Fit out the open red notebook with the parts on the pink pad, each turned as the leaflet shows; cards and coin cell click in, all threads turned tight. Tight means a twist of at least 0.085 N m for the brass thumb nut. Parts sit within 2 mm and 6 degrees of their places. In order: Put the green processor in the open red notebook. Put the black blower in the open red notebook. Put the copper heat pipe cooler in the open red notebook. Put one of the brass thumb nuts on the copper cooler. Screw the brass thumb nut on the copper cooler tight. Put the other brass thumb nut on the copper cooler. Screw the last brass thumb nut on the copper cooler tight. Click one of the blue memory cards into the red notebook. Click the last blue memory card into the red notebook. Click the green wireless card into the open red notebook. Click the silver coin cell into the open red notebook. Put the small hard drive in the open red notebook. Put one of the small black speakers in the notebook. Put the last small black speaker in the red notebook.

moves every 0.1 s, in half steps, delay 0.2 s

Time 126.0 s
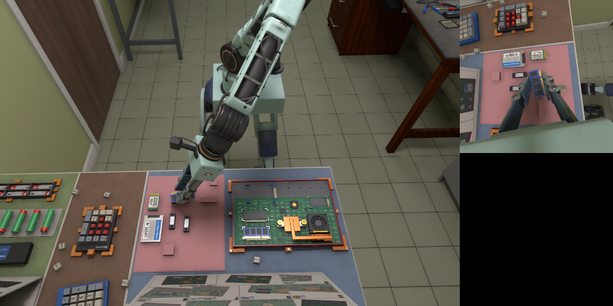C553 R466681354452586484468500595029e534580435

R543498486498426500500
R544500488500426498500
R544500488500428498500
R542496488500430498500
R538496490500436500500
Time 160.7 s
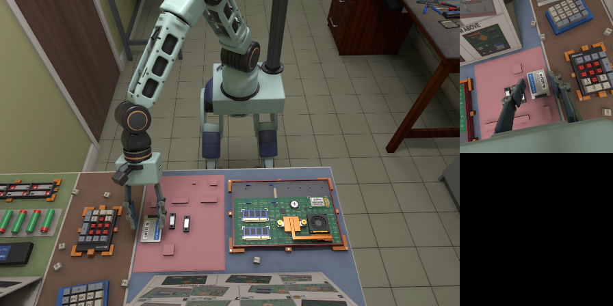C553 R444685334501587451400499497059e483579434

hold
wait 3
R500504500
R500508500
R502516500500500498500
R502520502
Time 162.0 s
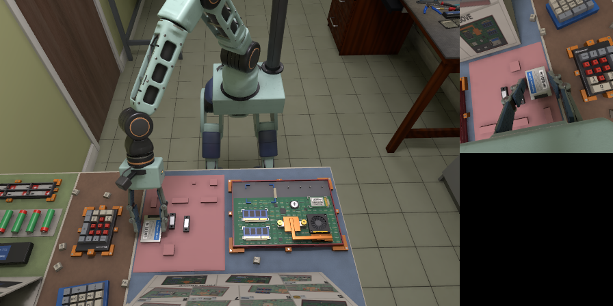C553 R445691335501587450400500498059e481580432

hold
hold
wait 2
R500500500500500500485
hold
hold
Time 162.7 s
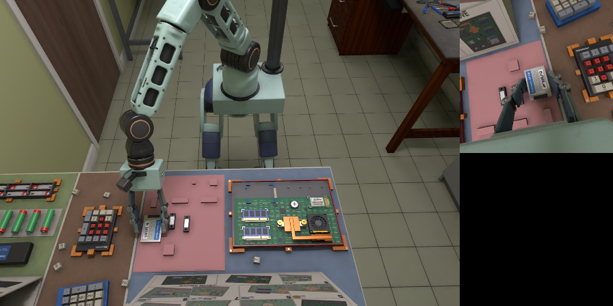C553 R445692335501587450400500498059e481581432

hold
hold
hold
R500496500
R500488500
R500478500
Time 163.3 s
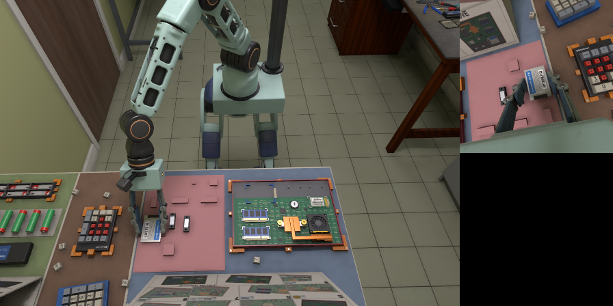C553 R445692335501587451400500498053e481581432

R502470500
R508464504500506500500
R518462507500512500500
R539466512500522500500
R553474516500532500500
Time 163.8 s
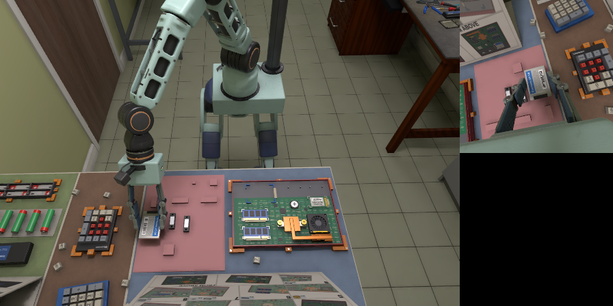C553 R447684335499587450400500502053e486577435

R565484519500538500500
R571492521502540498500
R571496523502542498500e565486521
R569500523500542500500e557490520
R569500521500542500500e557496514
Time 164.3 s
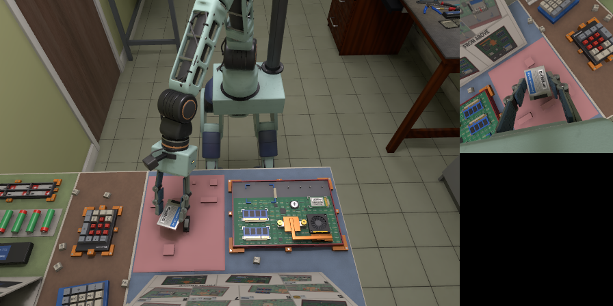C553 R464679341482587454407500536053e504571443

R573502521500542498500
R579502525502546498500
R585502526502552500500
R593500528500558500500
R603500532500562500500
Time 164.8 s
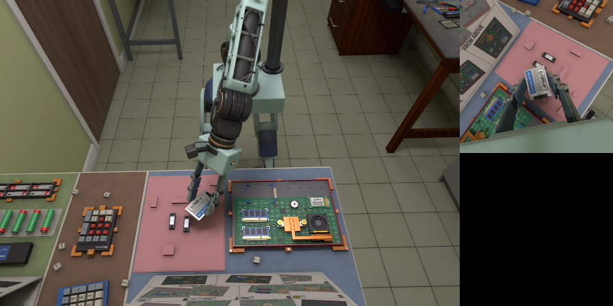C553 R484679348464587465430500571053e520571446

R608502535502564500500
R608506533502562500500
R595510530502556500500
R577514527502546500500
R557518520502534498500
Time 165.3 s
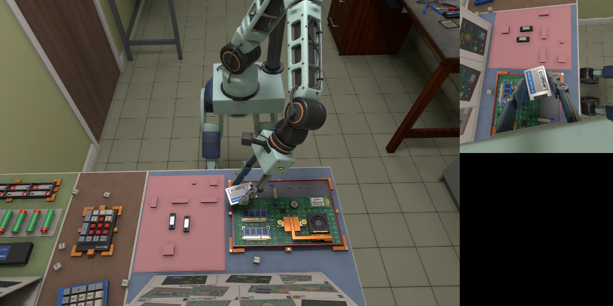C553 R511679357450586489479500598053e540579442

R539518512502522498500
R522516507500512498500
R508512504500506498500
R502508500
hold
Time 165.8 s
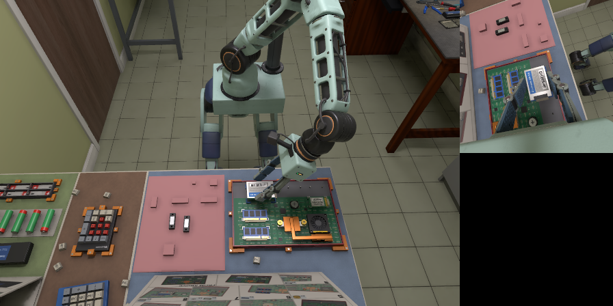C553 R520683360449586499498500600053e547584439

R500502500
hold
hold
R500500500
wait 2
R500502500
R500504500500500502500
R500506500
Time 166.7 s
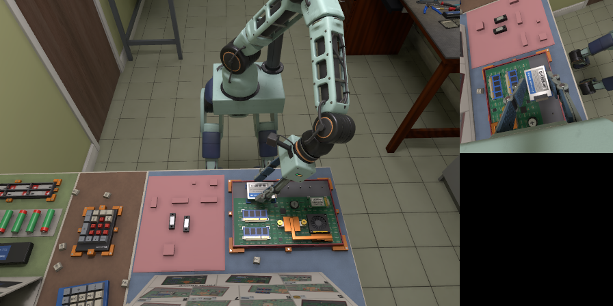C553 R520684360450586500498499600053e547584438

R500508500500498502500
R500508500
R500508500
R500506500
R500506500
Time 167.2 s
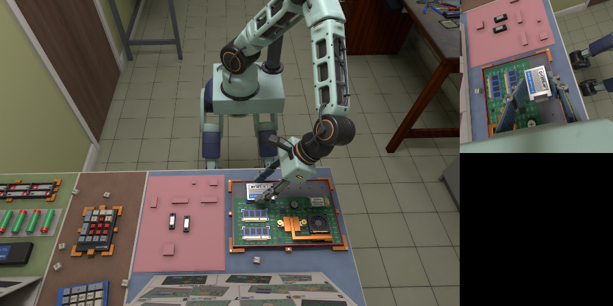C553 R520686360448586499497499600053e548585438

R500506500
R500506500
R498506500
R500506500
R500506500
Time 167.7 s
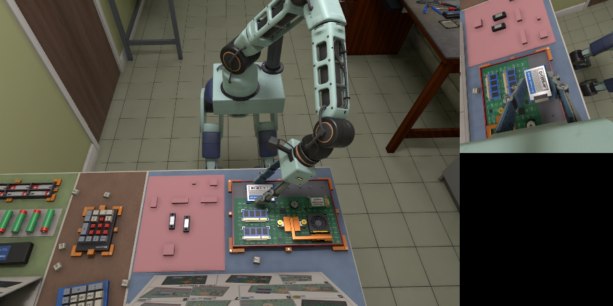C553 R520688360448586499497499600053e549585437

R500508500
R500500500
hold
hold
hold
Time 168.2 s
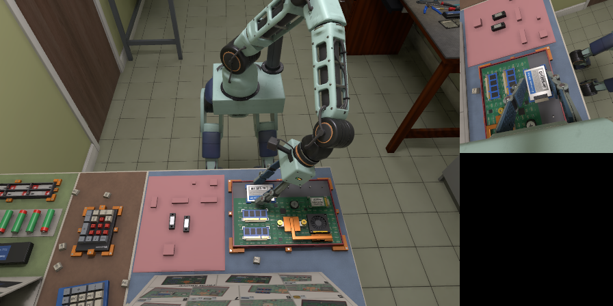C553 R520688360448586499497499600053e549585437

hold
hold
R500500500500500500510
R500500500500500500506
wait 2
R500498500
R500492500
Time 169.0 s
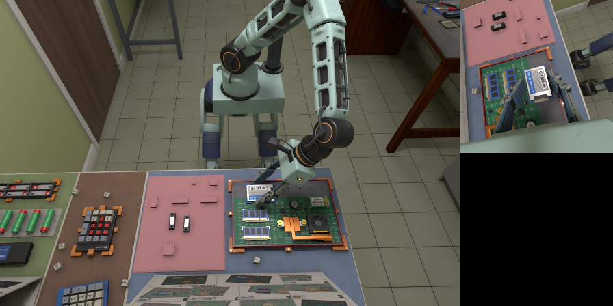C553 R520688360448586499497499600059e549585437

R496486498
R490480498
R476476493500500502500
R459474488
R439478481500500502500
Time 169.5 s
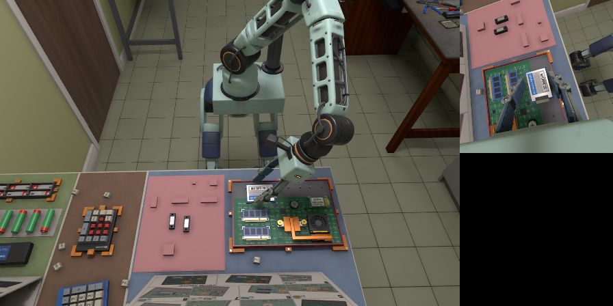C553 R518684359448585499497499600059e547584438

R419486476
R403492470498500502500
R392496467498498504500
R388498465498498504497
R386500463
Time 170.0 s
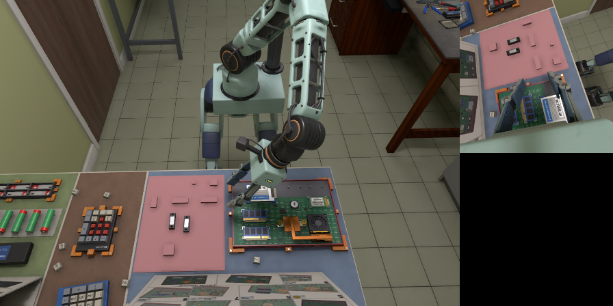C553 R495680352446584499497499600059e540584432

R388500467498498504500
R395504469
R413508474
R429514477498498502500
R451516484
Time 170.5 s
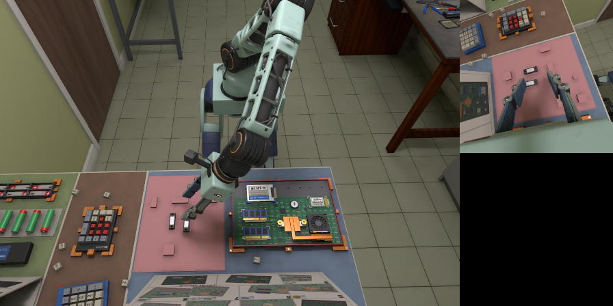C553 R466681343445583498496500600056e531588421

R472520489
R486518495
R496514498
R498508500500500502500
R500504500
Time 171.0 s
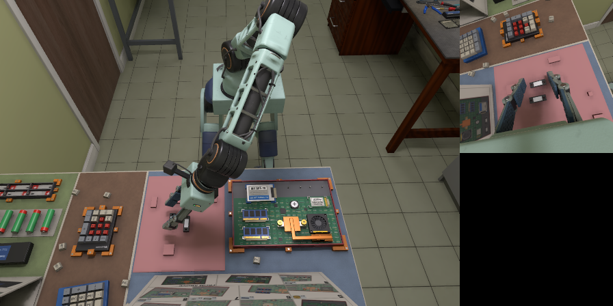C553 R458686340444583497495500600056e528591416

hold
R500502502
hold
R500500500
hold
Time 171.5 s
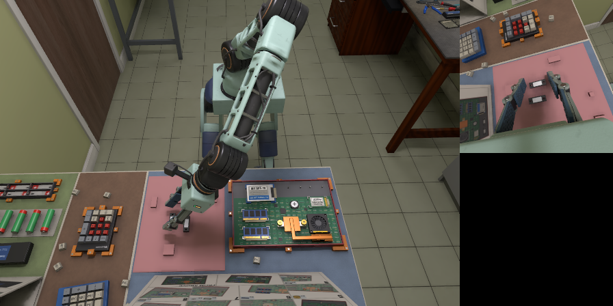C553 R458686340444582498496500600056e529591416

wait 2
R500504500
R500508498500498498500
R500514498
R498516498
R500518498
R500514498
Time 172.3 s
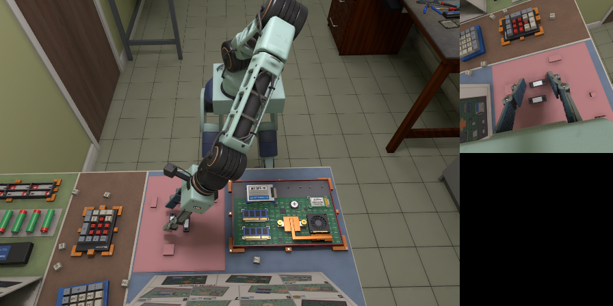C553 R458689340444583497495500600056e528592415

R502508500
hold
hold
R500500498
hold
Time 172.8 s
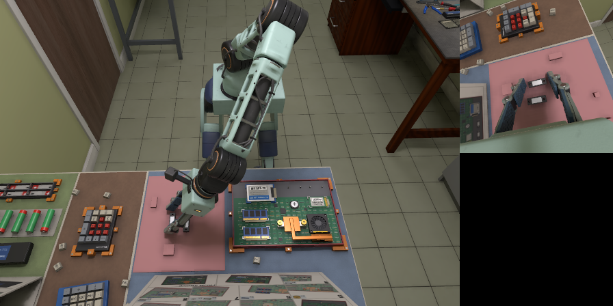C553 R458691340444583497495500600056e529593414

hold
R500500500500498500480
hold
hold
hold
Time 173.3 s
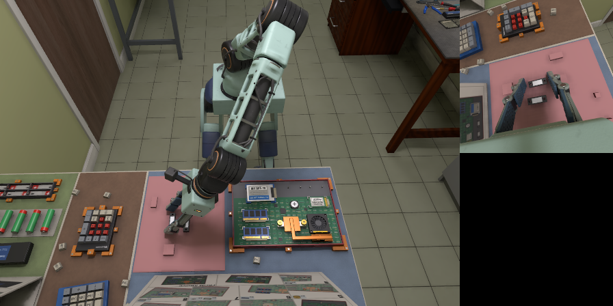C553 R458691340444583497494500600047e528593414

hold
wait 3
R500494500
R500488500
R502478500
R504470500500498500500
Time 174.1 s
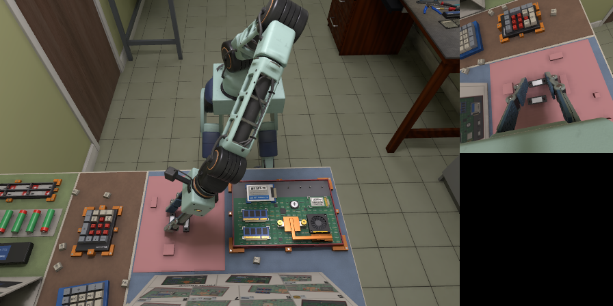C553 R458690340444583497494500600045e528592414

R516464505500492500500
R530464509500486500500
R553470514500478500500
R571480519500470500500
R593488524500460500500
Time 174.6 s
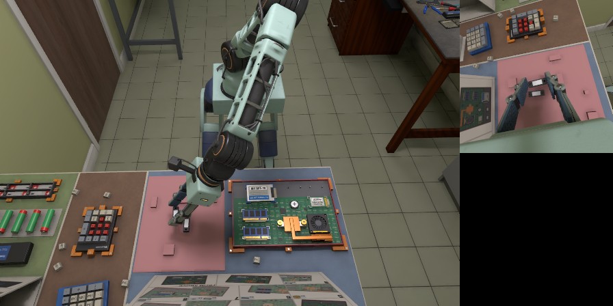C553 R465681341445583490483500599045e529585424

R609494527502454500500
R617500529502452500500
R619502531502450498500
R617500531502450498500
R617500531502450500500
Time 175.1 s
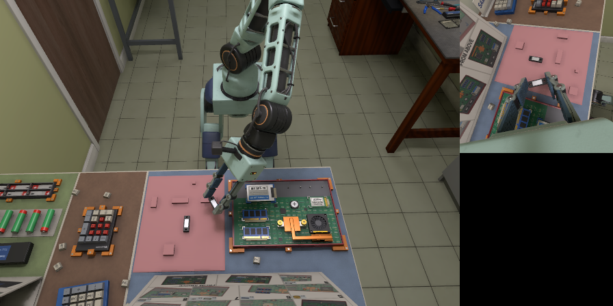C553 R494680349454583468443500582045e530574445

R619500531502448500500
R619500531502448498500
R617500529502450498500
R619500529502450500500
R619502531500448500500
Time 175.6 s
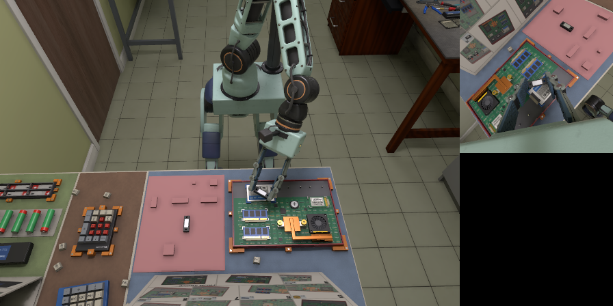C553 R527679357474583451411500546045e523569459

R613502529500450498500
R599506526502458498500
R583510520502464500500
R561514515500474500500
R538516510500484498500
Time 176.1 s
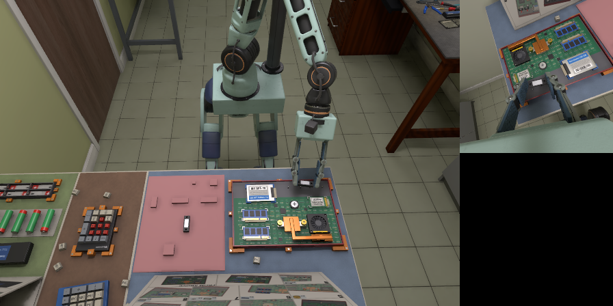C553 R555681365496584445400499505045e522568463

R520514505500490498500
R506512502
R500508500
hold
hold
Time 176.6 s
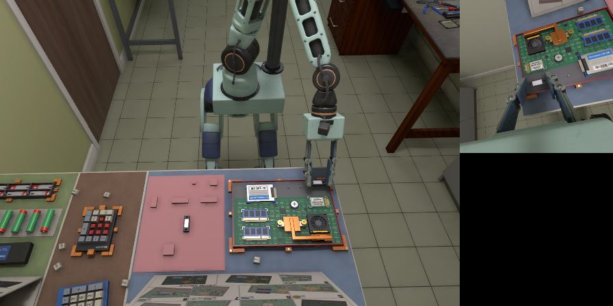C553 R561684366502584445400499496045e524568462

R500500500
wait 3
R500502500
R500504498
R500506498
R500508496500502500500
R500508498
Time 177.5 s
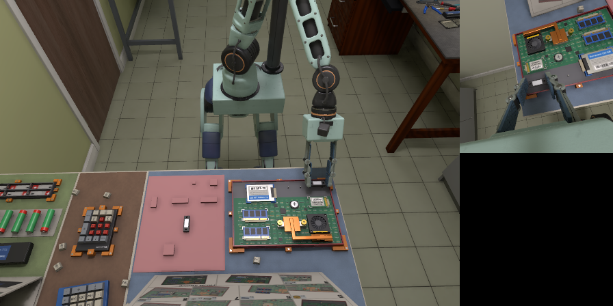C553 R561685366501584445400500497045e525569461

R502506498
R500506500
R500506500
R500506500
R500506500
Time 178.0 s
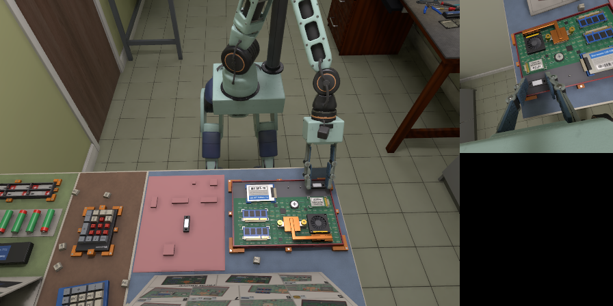C553 R561687366501584445400500498045e527569461

R500506500
R500506500
R500506500
R500508500
R500500500500500500500
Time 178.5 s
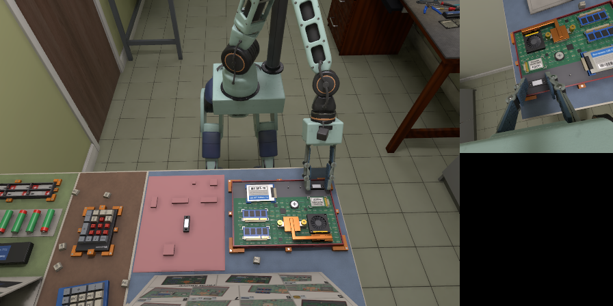C553 R561688366501583445400500497045e528569460

hold
hold
hold
hold
hold
R500500500500500502510
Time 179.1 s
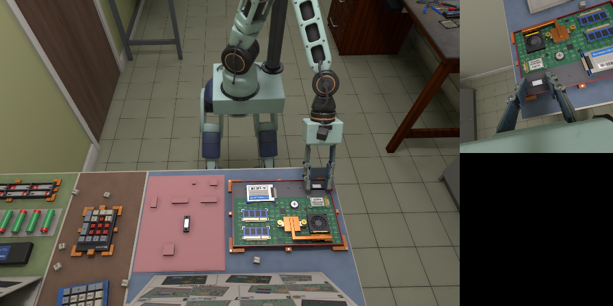C553 R561688366501583445400500497045e528569460

R500500500502500502506
hold
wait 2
R500498500
R500492500
R498484500500502500500
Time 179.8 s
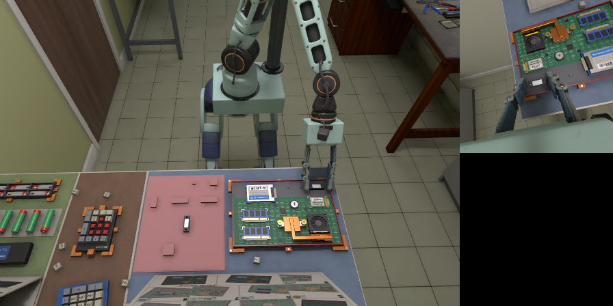C553 R561688366501584446400499497051e528569460

R492478498500504500500
R480474493500510500500
R463474488500518500500
R443478482500528500500
R423482477502536500500
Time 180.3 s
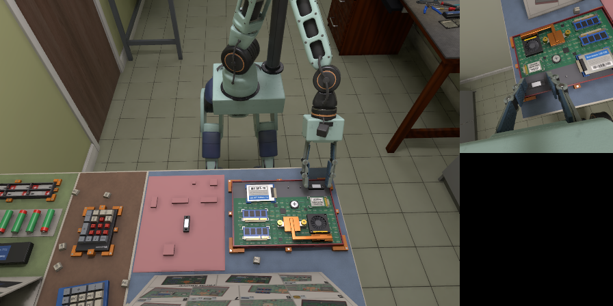C553 R558683365498584446400499503051e524568462

R407490472502544500500
R394498467502550500500
R388502467502554500500
R386500467500556500503
R388498467500554500500
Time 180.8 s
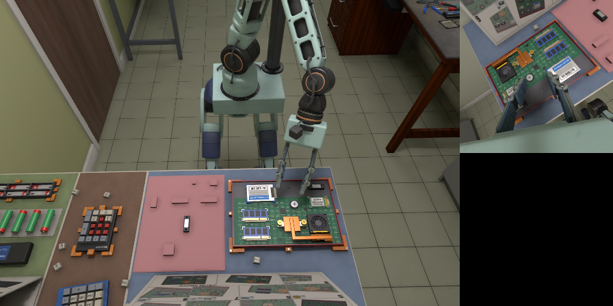C553 R534680357478585452409499541051e525569457

R388498467502554500500
R388500467502554500500
R388500467500554500500
R391500469500552500500
R389498469500554500500
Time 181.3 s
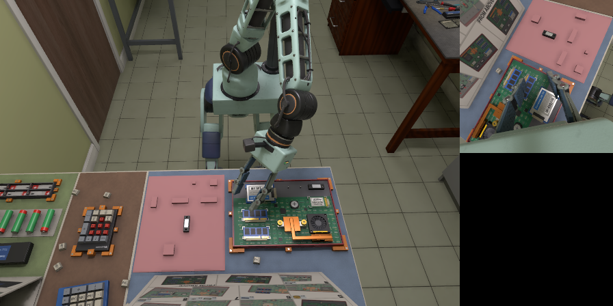C553 R503679348458586471442499581054e531575443

R397502468500550500500
R405506472498546500503
R421512477498538500500
R441516483498528500500
R463518488498516500500
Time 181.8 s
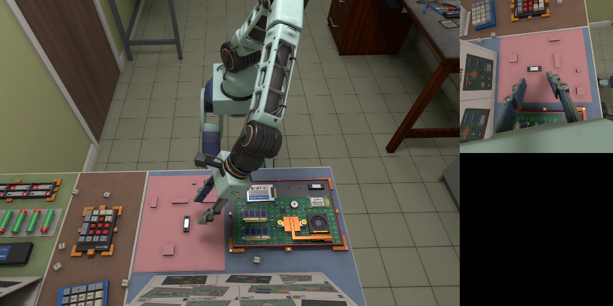C553 R475680340450586494486499599057e530587422

R478518495500510500500
R490516498
R498512498
hold
R500502500
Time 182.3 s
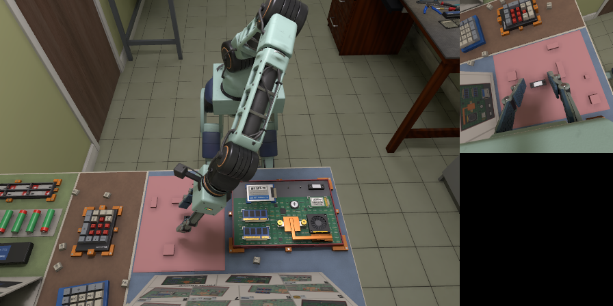C553 R468685338450586500498499600057e528591415

R500502500
hold
hold
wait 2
R500504500
R500510500498500500500
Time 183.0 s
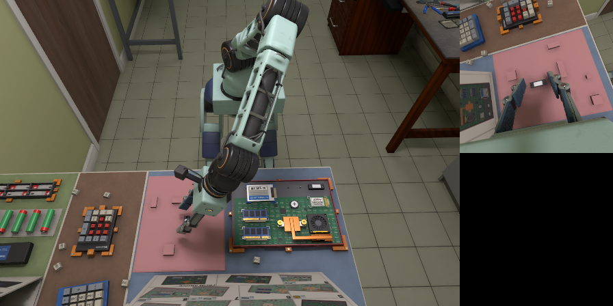C553 R468686338450586500497499600057e529591415

R500518500
R502522500
R502520500
R500514500
R500508500
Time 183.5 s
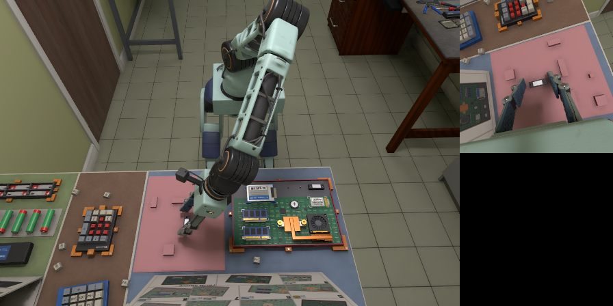C553 R468690338449586499497500600057e529593414

R500504500
hold
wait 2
R500500500500500498479
hold
hold
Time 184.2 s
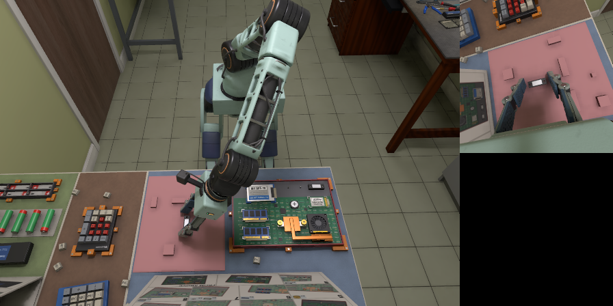C553 R468691338450587499497500600055e529593414

hold
hold
hold
R500496500
R500488500
R502478500
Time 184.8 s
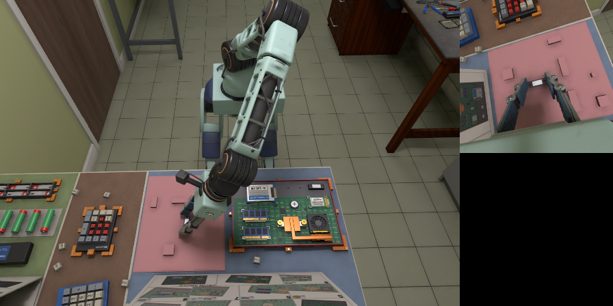C553 R468691338450587499497500600045e529593414

R502472500
R510468504500494500500
R522464509500488500500
R541466514500476500500
R559474519500466500500
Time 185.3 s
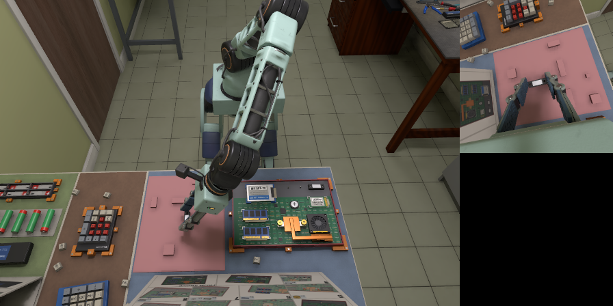C553 R471683339451587496493500600045e529588419

R579486527502456500500
R595492532502446500500
R606498535502440500500
R608500539502438500500
R610500539502436500500
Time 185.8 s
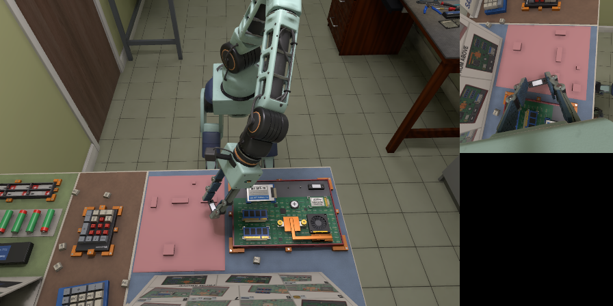C553 R493679346457587475450500587045e529575440

R612500537502436500500
R612500537502438498500
R610502537502438498500
R606502537500438500500
R598504536500442500500
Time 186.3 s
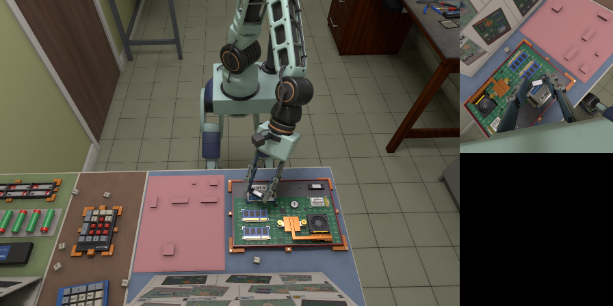C553 R523679357478587456410499543045e520568458

R583508530502452498500
R567512523502462498500
R545514514502474500500
R526516511500484500500
R512514505500492498500
